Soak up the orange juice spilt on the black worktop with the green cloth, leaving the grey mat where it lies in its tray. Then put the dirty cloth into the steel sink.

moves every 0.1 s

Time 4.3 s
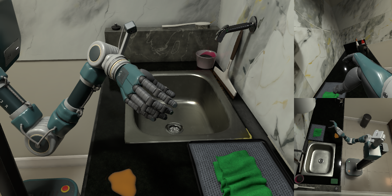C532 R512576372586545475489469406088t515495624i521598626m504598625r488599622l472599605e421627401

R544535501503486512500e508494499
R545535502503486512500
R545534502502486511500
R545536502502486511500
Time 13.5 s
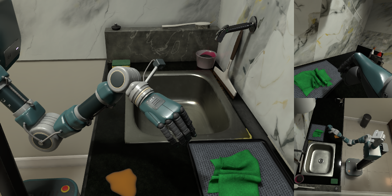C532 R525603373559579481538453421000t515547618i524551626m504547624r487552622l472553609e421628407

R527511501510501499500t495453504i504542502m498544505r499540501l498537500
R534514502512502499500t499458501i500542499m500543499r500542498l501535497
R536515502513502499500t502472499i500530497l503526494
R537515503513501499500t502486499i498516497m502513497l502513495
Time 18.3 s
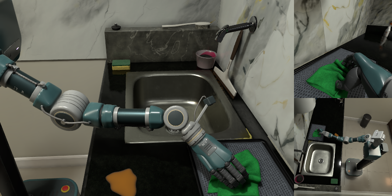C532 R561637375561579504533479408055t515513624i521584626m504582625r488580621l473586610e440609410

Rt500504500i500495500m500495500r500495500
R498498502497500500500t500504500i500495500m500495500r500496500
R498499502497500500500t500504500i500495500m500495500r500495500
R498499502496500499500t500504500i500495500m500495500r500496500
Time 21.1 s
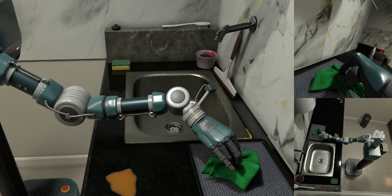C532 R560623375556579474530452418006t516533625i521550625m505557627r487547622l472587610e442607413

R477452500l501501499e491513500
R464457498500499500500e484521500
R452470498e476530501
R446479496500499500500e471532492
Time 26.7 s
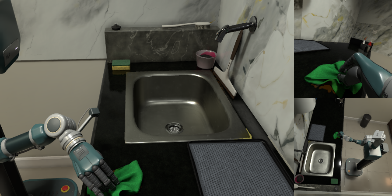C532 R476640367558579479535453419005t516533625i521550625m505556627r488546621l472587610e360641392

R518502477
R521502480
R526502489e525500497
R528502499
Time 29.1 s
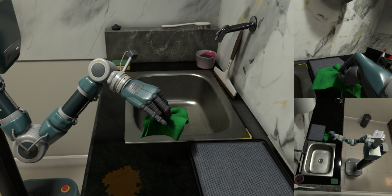C532 R513606400561579494553453430005t517533625i521550625m505556627r488546621l472587610e410634401

hold
hold
R499500501
R499501501
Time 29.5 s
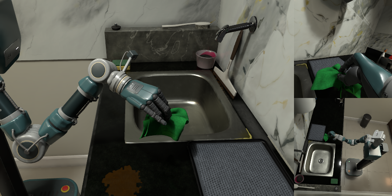C532 R513606400562579494553453430005t517533625i521550625m505556627r488546621l472587610e409634401

hold
hold
hold
hold
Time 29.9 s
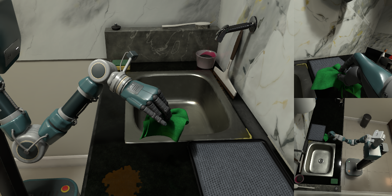C532 R513607400561579494553453430005t517533625i521550625m505556627r488546621l472587610e409635401

hold
hold
hold
hold
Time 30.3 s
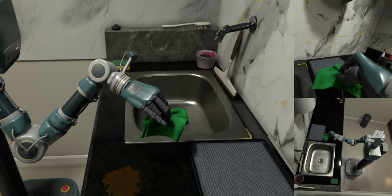C532 R513607400561579494553453430005t517533625i521550625m505556627r488546621l472587610e409635401

hold
hold
hold
hold
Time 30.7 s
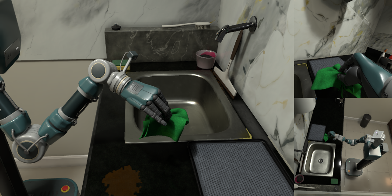C532 R513606400561579494553453430005t517533625i521550625m505556627r488546621l472587610e409635401

hold
R503500512501500502500
R508502525503500504500
R513503538504499505500
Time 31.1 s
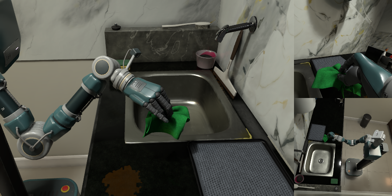C532 R515607406559581496555457428005t517533625i521550625m505556627r488546621l472587610e412634404

R515504544505499505500
R517505548506499506500
R518506551506499507500
R518506553506499507500
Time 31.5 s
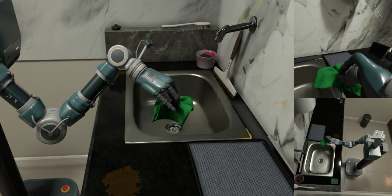C532 R522610423553585502558466427005t517533625i521550625m505556627r488546621l472587610e420630416

R518508553506499507500e523481525
R518513552507499507500i498482492e523480513
R517519548507500507500e523479505
R515527544506500506500e518482504
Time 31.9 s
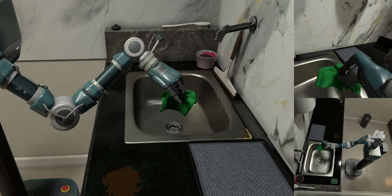C532 R530617446543590511562480424005t517532625i521549625m505556626r488546621l472587610e429622424

R513533539505499505500t502535484e514486504
R511539533505499505500e509490504
R509543527504499504500e508492501
R506547520503500503500e503496502
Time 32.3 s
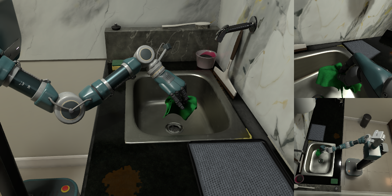C532 R535633458537591516564487424005t517532625i520549625m505556626r488546621l472587610e434618425

R504549515503500502500e500499502
R503551512503500502500e500500502
R502551510502499502500e501499503
R502549508e501499507
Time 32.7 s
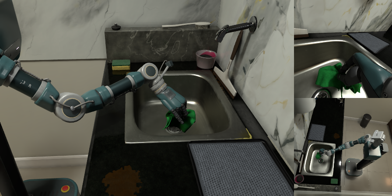C532 R536654463535592519564492424005t517532625i520549625m505556626r488546621l472587610e434617426

R501546508502500501500e501497511
R501541507502500501500e502495512
R501534506e503493512
R500525505501500501500
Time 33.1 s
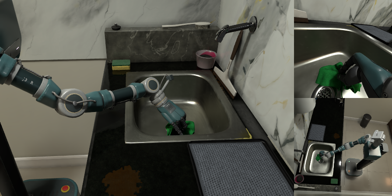C532 R537668465534592521564494424005t517532625i520549625m505556626r488546621l472587610e434616430

R500518504
R499509502
hold
hold
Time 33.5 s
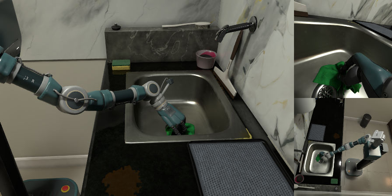C532 R537673466533592521564495424005t517532625i520549625m505556626r488546621l472587610e434615433

R499500500
R499500500
hold
hold
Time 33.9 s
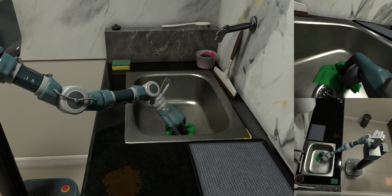C532 R538673466533592521564494424005t517532625i520549625m505556626r488546621l472587610e435615433

hold
R499498499
hold
hold
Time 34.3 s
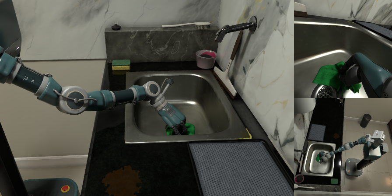C532 R538673466533592521564494424005t517532625i520549625m505556626r488546621l472587610e434615432

hold
hold
hold
hold
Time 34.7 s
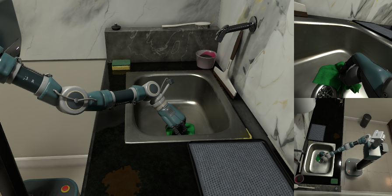C532 R538673466533592521564494424005t517532625i520549625m505556626r488546621l472587610e434615432

Rm500487494r501498499
R499498501t500518495i500499500m499502500r498512504l501503499
R499497500t498483502i501532504m499530502r497539506l500508497
R499497500t498458499i501552501m499543501r497552502l499513495
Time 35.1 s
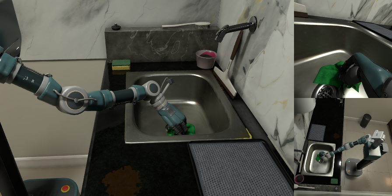C532 R538673466533592521564495424010t517534625i521555627m504563628r486558625l472590609e434615432

R498497500t498452497i500548498m500544497r500547497l500510495
R498497501i499529495m500526496r501523496
R498492500t500488497i500512497r502507498l501503498
R498487500r502505498l500506497
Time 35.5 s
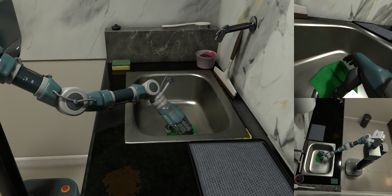C532 R537671466533592521564495424096t515487623i521605624m504606625r487602623l473597606e434616432

R497479499
R496472499l499506497
R495464498l499503498
R494458499
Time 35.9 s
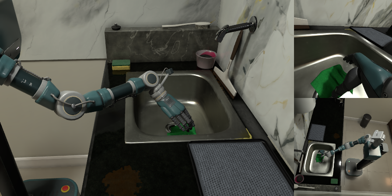C532 R536659465533592521564495423096t515488623i521606624m504606625r488607621l472603603e434617428

R493454498500500499500
R492452497501500498500e497504497
R490451496502500497500
R488450495504500495500
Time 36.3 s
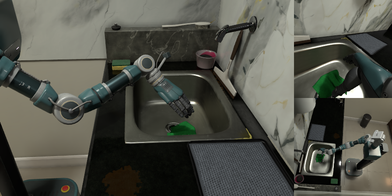C532 R533640463536590523564494423096t515488623i521606624m504606625r488607621l472601604e432619426

R486450493505500492500
R485453491506500491500
R485457492506500491500
R487463493505500492500
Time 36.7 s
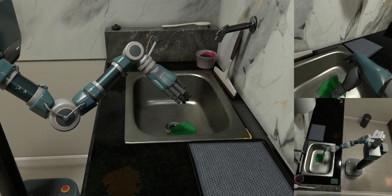C532 R528623461545584529563493423096t515488623i521606624m504606625r488607621l472601604e430622421

R489470495504500493500
R492477496503500494500
R495487498502500497500
R497495499
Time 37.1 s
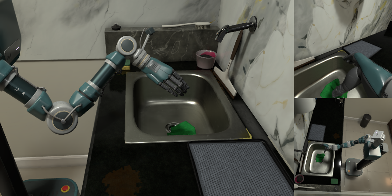C532 R525613459552579533563492422096t515488623i521606624m504606625r488607621l472601604e429623419

hold
hold
hold
hold
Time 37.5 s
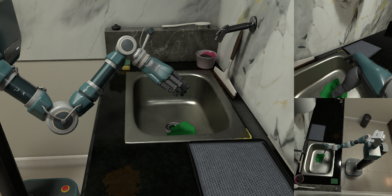C532 R525613459552579533563492422096t515488623i521606624m504606625r488607621l472601604e429623419

hold
R499500502
hold
hold
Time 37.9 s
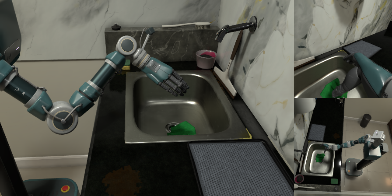C532 R525613459552579533563492422096t515488623i521606624m504606625r488607621l472601604e429623419

R499499502
hold
hold
hold
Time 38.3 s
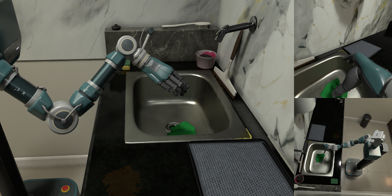C532 R525613459552579533563492422096t515488623i521606624m504606625r488607621l472601604e429623419

hold
hold
hold
hold
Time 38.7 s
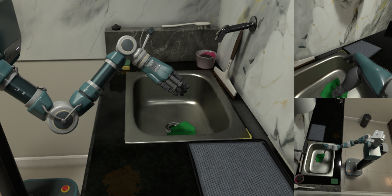C532 R525613459552579533563492422096t515488623i521606624m504606625r488607621l472601604e429623419

hold
hold
hold
hold
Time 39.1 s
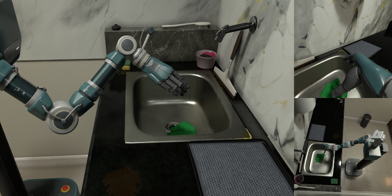C532 R525613459552579533563492422096t515488623i521606624m504606625r488607621l472601604e429623419

hold
hold
hold
hold
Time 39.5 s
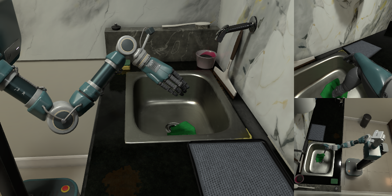C532 R525613459552579533563492422096t515488623i521606624m504606625r488607621l472601604e429623419

done
